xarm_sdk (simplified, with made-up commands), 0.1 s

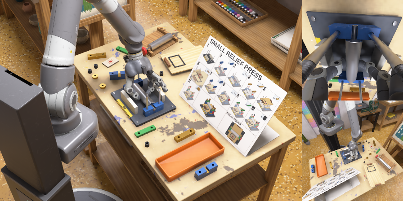R 469 -49 49, -10 -25 -96, 92 -38 0, 29, tips 0 -28 176, 30 95 176, 0 25 177, -30 94 176. Base. Camera -557 -835 1305, 57 41 -71, 58 -81 0
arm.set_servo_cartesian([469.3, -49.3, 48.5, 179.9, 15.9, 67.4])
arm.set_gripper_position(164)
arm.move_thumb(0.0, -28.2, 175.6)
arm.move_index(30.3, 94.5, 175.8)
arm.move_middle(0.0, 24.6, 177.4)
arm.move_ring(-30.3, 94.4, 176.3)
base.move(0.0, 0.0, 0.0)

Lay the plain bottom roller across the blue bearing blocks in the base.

arm.set_servo_cartesian([469.2, -49.2, 47.6, 179.8, 15.8, 67.5])
arm.set_gripper_position(87)
arm.move_thumb(0.0, -26.1, 174.6)
arm.move_index(30.3, 94.6, 175.7)
arm.move_middle(0.0, 21.6, 176.4)
arm.move_ring(-30.3, 94.0, 176.4)
